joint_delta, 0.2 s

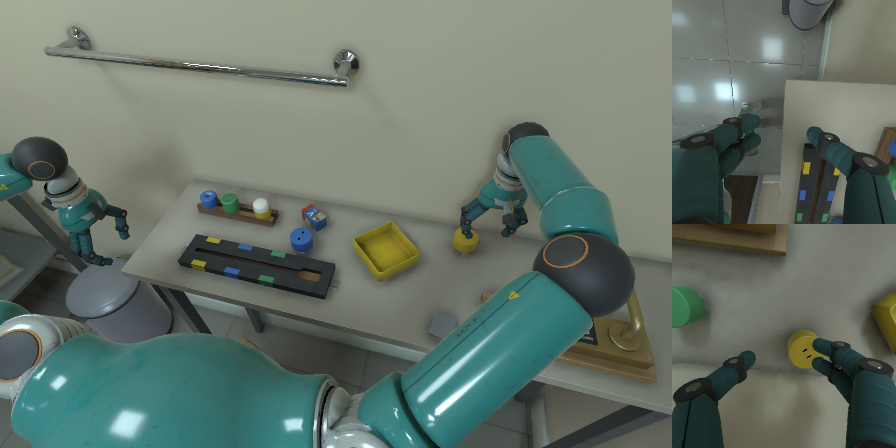R joints -25 138 34 72 131 -78 -90, 523 -457 87, 1 0 -100, -6 100 0, 62, tips 0 -40 146, 12 39 147, -12 39 147. L joints 133 111 -87 131 -64 96 43, 338 336 115, 1 0 -100, 99 -10 1, 50, tips 0 34 145, 12 -33 146, -12 -33 146. Torso joints 405. Base. Camera -41 -238 705, 65 14 -75, 18 -98 -4

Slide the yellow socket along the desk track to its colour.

R446526578473487484526501t500500500i500500500m500500500 L500500500500500499500501t500500500i500500500m500500500 B500500500
